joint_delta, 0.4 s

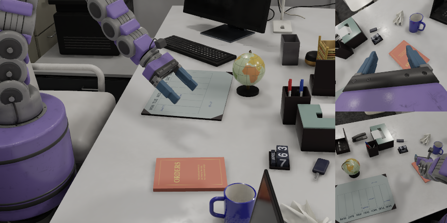R joints 25 7 -13 35 -105 9 -7, 380 -369 232, 15 -80 -58, -99 -15 -5, 80. Torso joints 34. Camera -451 -1176 805, 60 64 -48, 71 -70 -5

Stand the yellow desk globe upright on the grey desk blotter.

R484510522488306511519500
